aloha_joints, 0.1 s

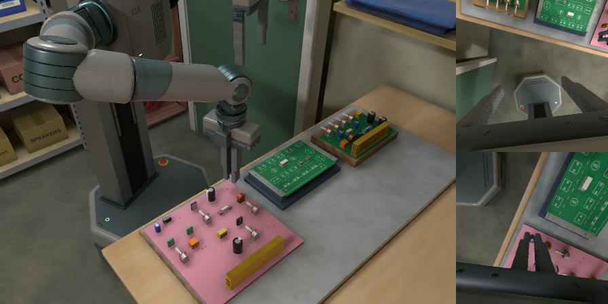R joints 113 48 -124 112 -81 70 -27, 555 -285 65, -1 0 -100, 100 -9 -1, 11. L joints 109 17 -82 109 -68 96 -85, 472 -3 264, 0 0 -100, 0 -100 0, 128. Torso joints 598. Base. Camera 910 -940 753, -37 67 -64, 88 47 -2
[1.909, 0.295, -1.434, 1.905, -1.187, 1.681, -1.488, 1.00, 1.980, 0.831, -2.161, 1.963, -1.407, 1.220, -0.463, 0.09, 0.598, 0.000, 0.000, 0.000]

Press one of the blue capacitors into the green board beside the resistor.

[1.909, 0.296, -1.433, 1.904, -1.187, 1.681, -1.490, 1.00, 2.005, 0.729, -2.146, 1.888, -1.340, 1.221, -0.022, 0.00, 0.597, 0.000, 0.000, 0.000]
